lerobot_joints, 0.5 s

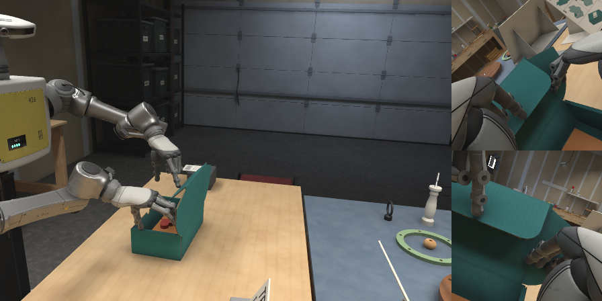R joints 49 56 -72 121 0 -60 104, 648 -121 122, 37 30 -88, 93 -4 38, 104, tips 9 -10 132, 25 110 135, 7 115 135, -12 111 131. L joints 58 36 -55 120 35 -81 56, 627 3 193, 13 -7 -99, -87 47 -15, 70, tips 9 10 133, 18 -103 137, 7 -47 80, -11 -43 71. Torso joints 702. Base. Camera 996 -940 601, -18 94 -29, 98 20 4
{"right_j1.pos": 48.9, "right_j2.pos": 55.6, "right_j3.pos": -72.3, "right_j4.pos": 121.3, "right_j5.pos": 0.0, "right_j6.pos": -60.5, "right_j7.pos": 103.6, "right_grip.pos": 100, "right_thumb_x.pos": 8.8, "right_thumb_y.pos": -10.2, "right_thumb_z.pos": 132.1, "right_index_x.pos": 24.8, "right_index_y.pos": 110.2, "right_index_z.pos": 135.4, "right_middle_x.pos": 7.1, "right_middle_y.pos": 114.9, "right_middle_z.pos": 134.6, "right_ring_x.pos": -11.7, "right_ring_y.pos": 110.9, "right_ring_z.pos": 131.5, "left_j1.pos": 58.1, "left_j2.pos": 36.4, "left_j3.pos": -55.0, "left_j4.pos": 120.4, "left_j5.pos": 35.1, "left_j6.pos": -80.5, "left_j7.pos": 56.0, "left_grip.pos": 67, "left_thumb_x.pos": 8.7, "left_thumb_y.pos": 10.4, "left_thumb_z.pos": 132.9, "left_index_x.pos": 18.1, "left_index_y.pos": -103.4, "left_index_z.pos": 136.5, "left_middle_x.pos": 7.0, "left_middle_y.pos": -47.3, "left_middle_z.pos": 80.1, "left_ring_x.pos": -10.9, "left_ring_y.pos": -43.5, "left_ring_z.pos": 71.4, "t1.pos": 701.7, "forward.pos": 0.0, "left.pos": 0.0, "turn_left.pos": 0.0}

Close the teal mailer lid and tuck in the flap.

{"right_j1.pos": 47.7, "right_j2.pos": 55.0, "right_j3.pos": -72.4, "right_j4.pos": 120.4, "right_j5.pos": -2.8, "right_j6.pos": -60.0, "right_j7.pos": 104.2, "right_grip.pos": 100, "right_thumb_x.pos": 8.9, "right_thumb_y.pos": -10.1, "right_thumb_z.pos": 133.0, "right_index_x.pos": 24.9, "right_index_y.pos": 110.4, "right_index_z.pos": 135.0, "right_middle_x.pos": 6.5, "right_middle_y.pos": 111.2, "right_middle_z.pos": 135.6, "right_ring_x.pos": -11.6, "right_ring_y.pos": 111.0, "right_ring_z.pos": 131.5, "left_j1.pos": 65.9, "left_j2.pos": 36.9, "left_j3.pos": -49.8, "left_j4.pos": 119.7, "left_j5.pos": 46.6, "left_j6.pos": -87.3, "left_j7.pos": 55.3, "left_grip.pos": 65, "left_thumb_x.pos": 8.8, "left_thumb_y.pos": 10.6, "left_thumb_z.pos": 133.3, "left_index_x.pos": 17.2, "left_index_y.pos": -98.8, "left_index_z.pos": 137.3, "left_middle_x.pos": 6.2, "left_middle_y.pos": -46.8, "left_middle_z.pos": 80.4, "left_ring_x.pos": -10.9, "left_ring_y.pos": -43.2, "left_ring_z.pos": 71.2, "t1.pos": 701.3, "forward.pos": 0.2, "left.pos": -0.1, "turn_left.pos": 0.0}
